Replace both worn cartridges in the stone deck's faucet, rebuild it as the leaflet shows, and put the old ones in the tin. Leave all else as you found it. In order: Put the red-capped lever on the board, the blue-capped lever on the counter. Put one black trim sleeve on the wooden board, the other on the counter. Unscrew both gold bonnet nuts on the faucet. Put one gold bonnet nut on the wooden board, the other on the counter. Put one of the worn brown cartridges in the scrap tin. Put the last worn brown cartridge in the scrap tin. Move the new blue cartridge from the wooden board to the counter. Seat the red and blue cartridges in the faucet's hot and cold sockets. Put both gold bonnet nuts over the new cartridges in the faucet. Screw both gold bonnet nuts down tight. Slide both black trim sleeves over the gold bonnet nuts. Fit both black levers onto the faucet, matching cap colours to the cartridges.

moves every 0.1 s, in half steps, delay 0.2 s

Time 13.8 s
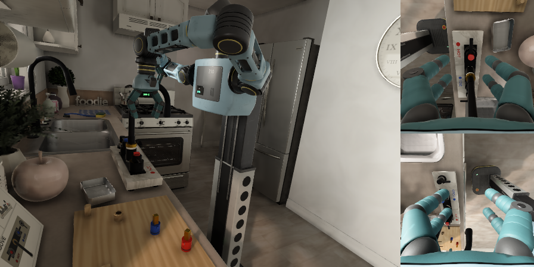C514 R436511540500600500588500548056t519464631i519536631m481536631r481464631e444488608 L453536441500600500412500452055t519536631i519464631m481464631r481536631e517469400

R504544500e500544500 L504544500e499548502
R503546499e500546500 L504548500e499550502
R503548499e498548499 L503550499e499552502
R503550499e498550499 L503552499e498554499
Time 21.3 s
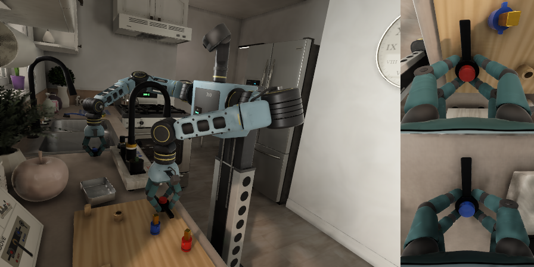C514 R382596496500600500588500548012t519486630i519514630m481515630r481484630e417512559 L479593395500600501412500452019t520517631i519481631m481491629r481508629e551513386

Ri501480491r501523489
hold
hold
Lt498484493i501525488m501514494r501487494
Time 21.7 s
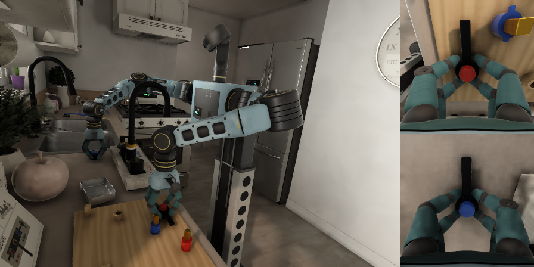C514 R382599497500600500588500548012t519486630i519514630m481515630r481484630e417513558 L479597395500600500412500452019t520517631i519481631m481491629r481508629e551515386

L501498503i501526488m501514494r501487494
Li501526488m501514494r501487494
Rt499506498i501490496m501489496r501512495 Lt499492497i501514495m501507497r501493497
Rt500501500i500499500m500501500r500501500 Lt500500501i500499500m500500499r500500499
Rt500498500i500502500m500502500r500498500 L502496501t500502500i500498500m500498500r500502500
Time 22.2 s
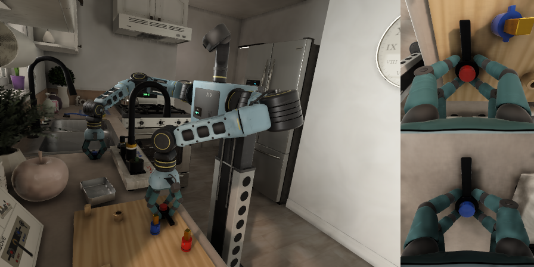C514 R382599496500600500588500548012t519486630i519514630m481515630r481484630e417513558 L479597395500600500412500452019t520517630i519481631m481491629r481509629e551515386

Rt500496500i500503500m500503500r500496500 Lt500504500i500496500m500496500r500504500
R501496503t500489500i500510500m500510500r500489500 Lt499510500i500491500m500485501r500515501
R502494501t499473501i500526500m500525500r500475500 L502496501t499524499i500477499m500468501r500532501
R502486501r500477499 L504486502i500481499m500473501r500532500
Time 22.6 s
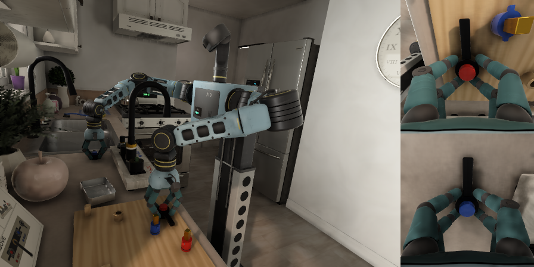C514 R382599497500600500588500548018t520483630i519517630m481518631r481481631e417513558 L479597395500600500412500452026t520521631i519478631m481489629r481511629e551515386

R502476501t499487500i500515500m500514500r500486500 L503470504t499511499i500489499m500483500r500519500
R504458502i500505500r500496500 L495450513t499501500i500497500r500506500
R505440503 L482434529
R515424501 L467432555
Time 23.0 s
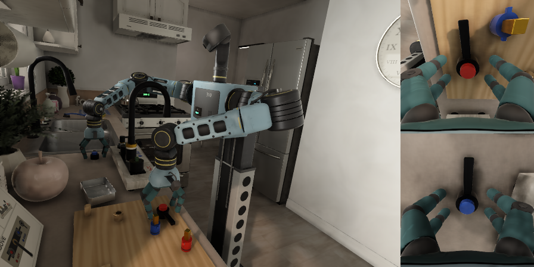C514 R382596496500600500588500548066t519458631i519541631m481540631r481459631e417512559 L479594395500600500412500452067t519542630i519459631m481461631r481542630e552514386

R530412498 L451444580
R550412495 L439460599
R570422492 L434472608e401470516
R585438488 L433478609e397468525
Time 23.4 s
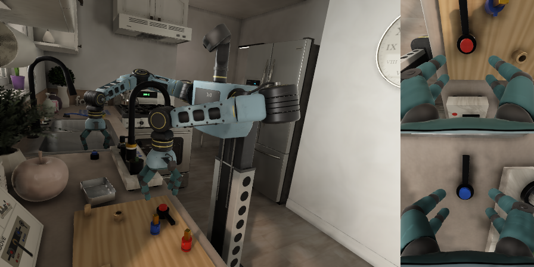C514 R385583496499600500588501548066t518459631i519541631m481541631r481459631e419506563 L473583405500600500412500452066t518541631i519459631m481460631r481541631e543509387

R598456486 L433478609e395474533
R605470485e510472503 L433478609
R609480485 L431478609
R604492487 L433482605
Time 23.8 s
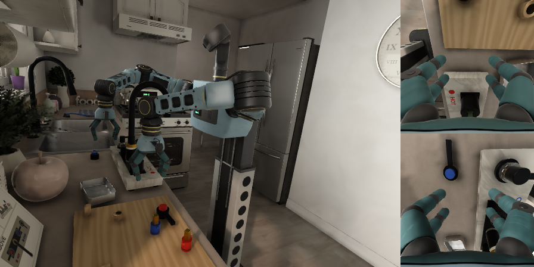C514 R398573494499600500588501548066t518459631i519541631m481541631r481459631e421501566 L462579421500600499412500452066t518541631i519459631m481460631r481541631e529505391

R594508489 L438484601
R573522491 L448492586
R547532493 L460502567
R526528498 L476508542
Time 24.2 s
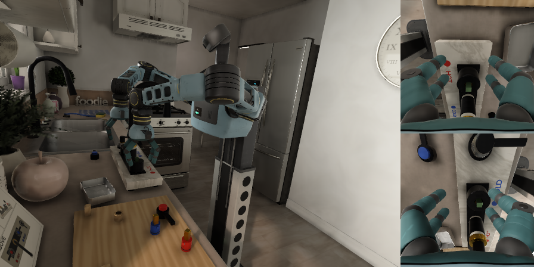C514 R415572492499600500588501548066t518459631i519541631m481541631r481459631e422497566 L450576440501600499412500452066t518541631i519459631m481460631r481541631e512503399

R513518498 L487506520
hold
hold
hold
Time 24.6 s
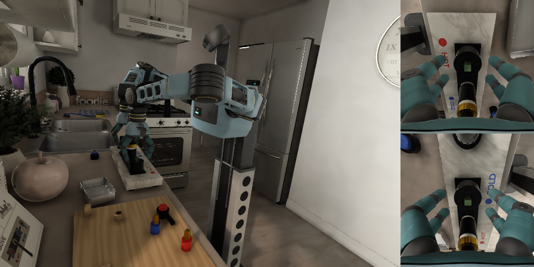C514 R421576491500600500588500548066t518459631i519541631m481541631r481459631e421498564 L444576449500600500412500452066t518541631i519459631m481459631r481541631e504504405

hold
R502514501t500505500i500495500m500495500r500505500 L503514499t500494500i500505500m500505500r500494500
R504528502 L503528499
R504538502t500505500i500495500m500495500r500505500 L503538499t500495500i500505500m500505500
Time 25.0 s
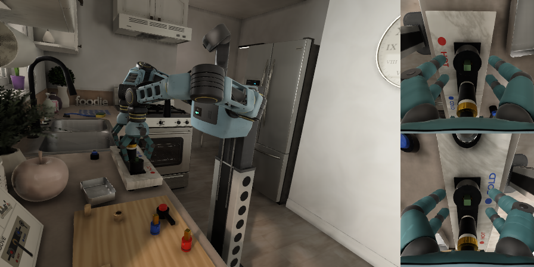C514 R421577490500600500588500548066t518459631i519541631m481541631r481459631e421498563 L444577449500600500412500452066t518541631i519459631m481459631r481541631e504504405

R504536500t500505500i500495500m500495500r500505500 L503536499t500495500i500505500m500505500r500495500
R502528501t500505500i500495500m500495500r500505500 L503528499t500495500i500505500m500505500r500495500
R502520501t500505500i500495500m500495500r500505500 L504520500t500495500i500505500m500505500r500495500
R502510501t500505500i500495500m500495500r500505500 Lt500495500i500505500m500505500r500495500
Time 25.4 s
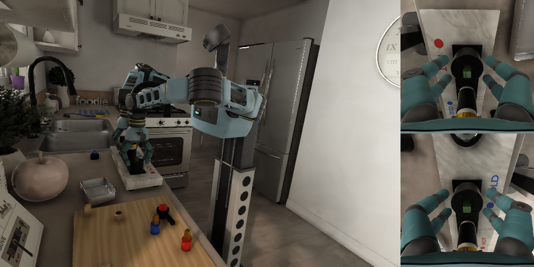C514 R421582491500600500588500548055t518465631i519536631m481535631r481464631e420501562 L444582449500600500412500452054t518534631i519464631m481465631r481535631e503506405

Rt500505500i500495500m500495500r500505500 L502504501t500495500i500505500m500505500r500495500
Rt500505500i500495500m500495500r500505500 Lt500495500i500505500m500505500r500495500
Rt500505500i500495500m500495500r500505500 Lt500501500i500501500m500505500r500495500
Rt500499500i500495500m500499500r500501500 Lm500499500r500495500
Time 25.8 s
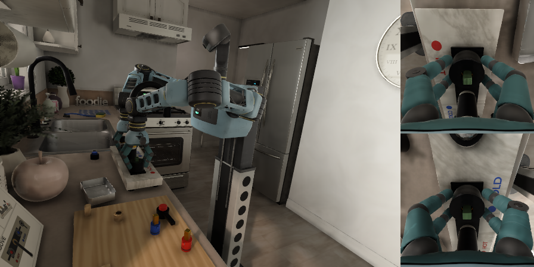C514 R421585491500600500588500548043t518471631i519530631m481530631r481470631e420502562 L444585449500600500412500452042t518528631i519470631m481470631r481530631e503507405

Rt500502499i500495499m500495499r500505499 Lt500501500m500499500r500496500
Rt500509497i500487496m500485496r500515496 Lt500493499i500509498m500509498r500492498
Rt500516496i500478493m500477493r500524493 L503498499t500487497i500519495m500519495r500483495
R503494499t500516496i500476492m500475492r500526491 L504492500t500483495i500527491m500526491r500476491
R503486499t500515496 L504482500i500525492m500524492
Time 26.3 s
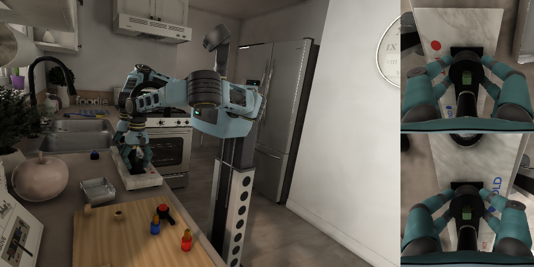C514 R421585491500600500588500548036t519474630i519526631m481528631r481472631e420502562 L444585449500600500412500452041t518528631i519471631m481472631r481525631e503508405

R504472500 L504466502
R504460502e506482506 L502452501
R504450502e508478506 L502444501
R502446501e508478506 L504440497
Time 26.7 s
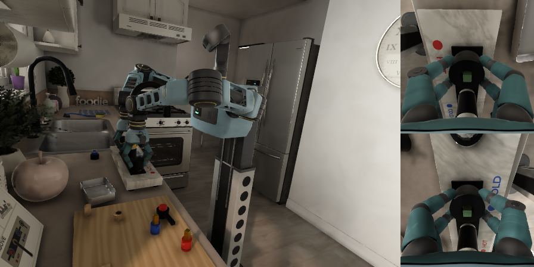C514 R421582491500600500588500548033t519476630i519525631m481527631r481474631e420500563 L444581449500600500412500452036t519526630i519473631m481474630r481524630e504505405

R502444501 L509438491
R496446498 L521442477
R475462491 L544466451e551482468
R447482481 L564496425
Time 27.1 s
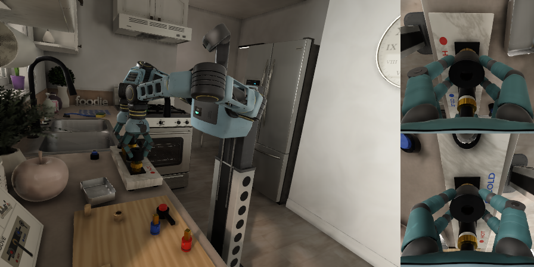C514 R421574491500600500588500548033t519476630i519525631m481527631r481474631e422497564 L445572449500600500412500452036t519526630i519473631m481474630r481524630e506502404

R425514471 L576526407
R415540469 L580542400
R409560470 L582550401
R410570473 L583552403
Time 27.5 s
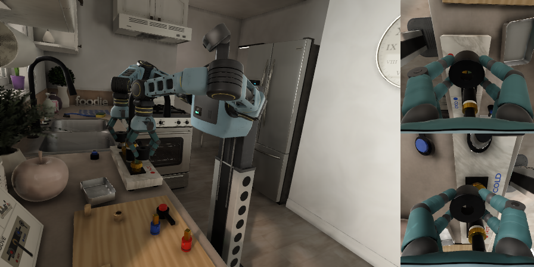C514 R414570488500600500588500548033t519476630i519525631m481527631r481474631e421497562 L454570438499600500412499452036t519526630i519473631m481474630r481524630e518501397

R418576475 L580558409
R432580480 L574564415e586536478
R453578486 L559572436e556528489
R472570492 L538574459e529528493
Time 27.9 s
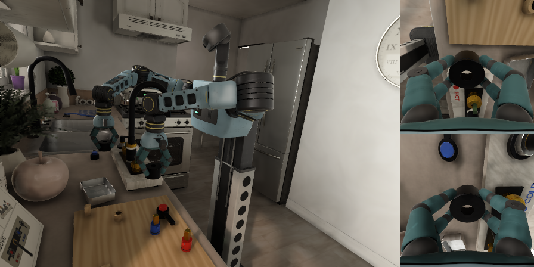C514 R398582483501600501588499548033t519476630i519525631m481527631r481474631e419505553 L467579420499600500412499452036t519526630i519473631m481474630r481524630e536507389

R489554499 L519562481e504520497
R496538503e499516488 L509544496
Rm501475491r501524491e500504491 L504522500
hold
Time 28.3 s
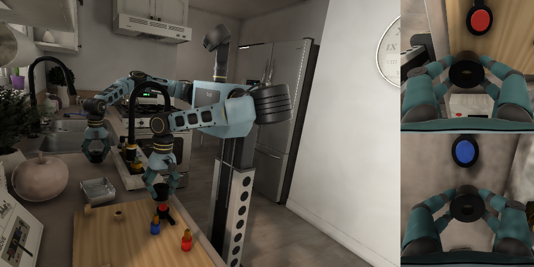C514 R391594481500600501588499548033t519476630i519525631m481527631r481474631e418512547 L475591411500600501412500452036t519526630i519473631m481474630r481524630e544512387

hold
hold
R502500501 L501500503
hold
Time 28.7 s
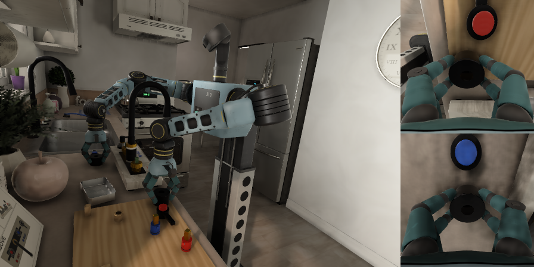C514 R391597481500600500588500548033t519476630i519525631m481527631r481474631e418512547 L475594411500600500412500452036t519526630i519473631m481474630r481524630e543512387

hold
L501498503
L500498504
R501500503
hold
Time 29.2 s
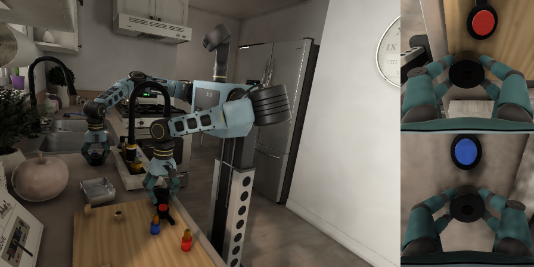C514 R391597481500600500588500548033t519476630i519525631m481527631r481474631e418512547 L475595411500600500412500452036t519526630i519473631m481474630r481524630e543512387

hold
R501498503t499510497i501482494m501481494r501518494 Lt500489498i501518495m501518495r501483495
Rt500503500i500494499m500493499r500506499 Lt500496500i500506499m500506499r500494499
Rt500499500i500501500m500501500r500499500 Lt500501500i500499500m500499500r500501500
Rt500497500i500503500m500503500r500497500 Lt500503500i500497500m500497500r500503500
R503496504t500496500i500505500m500505500r500496500 L502496501t500505500i500495500m500495500r500505500
